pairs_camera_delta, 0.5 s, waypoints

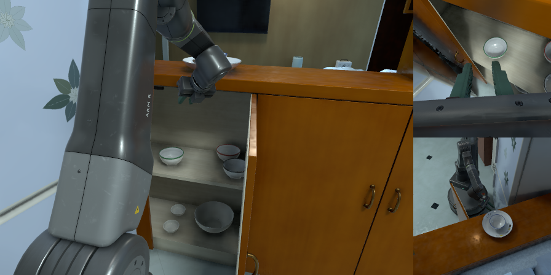R -71 -127 889, -41 29 87, 90 -2 43, 28. Camera 634, 1 -91 -41

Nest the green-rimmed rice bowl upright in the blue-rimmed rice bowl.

position x=-12 y=+126 z=+153 rotation rx=-0.9 ry=+11.9 rz=+10.7
